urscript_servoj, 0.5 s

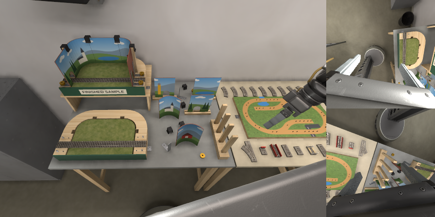R joints 55 94 -57 119 -76 17 99, 324 -494 292, 5 33 -94, -32 90 30, 110. L joints 164 58 -135 135 -84 40 -151, 330 400 498, 0 -1 -100, 82 -57 0, 110. Torso joints 927. Base. Head -15 52. Camera 122 -20 766, 60 -16 -79, -26 -97 0
servoj([0.9522, 1.6459, -0.9950, 2.0802, -1.3183, 0.2950, 1.7283]) # right
rq_move(0) # right
servoj([2.8673, 1.0186, -2.3538, 2.3567, -1.4610, 0.6907, -2.6307]) # left
rq_move(0) # left
set_torso([0.927])
set_base([0.000, 0.000, 0.0000])
set_head([-0.2623, 0.9068])

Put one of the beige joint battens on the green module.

servoj([1.3578, 1.4280, -1.4172, 2.1493, -1.3540, 0.1813, 1.5538]) # right
servoj([2.8669, 1.0187, -2.3540, 2.3555, -1.4620, 0.6904, -2.6324]) # left
